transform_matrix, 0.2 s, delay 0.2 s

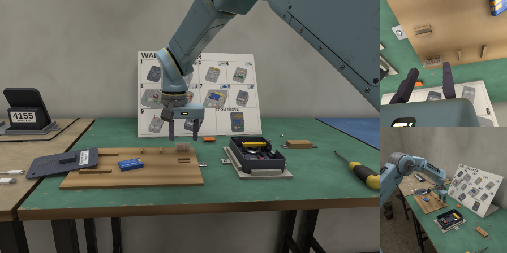R 678 78 856, 1 -1 -100, 25 97 0, 52. Base. Camera 79 264 1091, 89 -34 -31, -35 -94 3
matrix: -0.969 0.246 0.007 0.678 0.246 0.969 -0.006 0.078 -0.008 -0.004 -1.000 0.856; gripper: 0.052
base: 0.000 0.000 0.000

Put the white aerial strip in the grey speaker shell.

matrix: -0.965 0.261 0.007 0.679 0.261 0.965 -0.006 0.075 -0.009 -0.004 -1.000 0.843
